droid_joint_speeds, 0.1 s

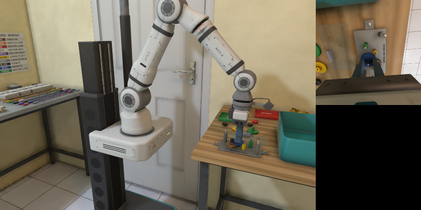R joints -1 22 117 0 42 -1, 515 6 859, -1 0 -100, 2 -100 0, 24. Torso joints 405. Base. Camera 594 -821 1236, -44 85 -29, 89 45 -2

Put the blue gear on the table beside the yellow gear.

[0.00, -0.01, -0.01, 0.00, 0.02, 0.00, 1.00, 0.000, 0.000, 0.000, 0.00]
